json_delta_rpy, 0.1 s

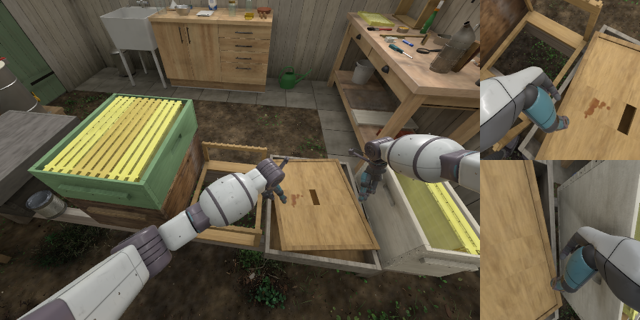R 657 -577 640, -63 25 -73, 38 -72 -58, 33, tips 21 21 154, 22 94 154, 9 55 93. L 642 -171 649, -19 -58 -79, -53 -62 58, 28, tips 22 -25 153, 22 -92 154, 9 -54 92. Base. Head 0 49. Camera 204 0 1419, 66 0 -75, 0 -100 0

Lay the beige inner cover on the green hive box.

{"right": {"position": {"x": 0.0, "y": -0.3, "z": -1.3}}, "left": {"position": {"x": 0.8, "y": 0.1, "z": -1.9}, "grip": 0.27}}
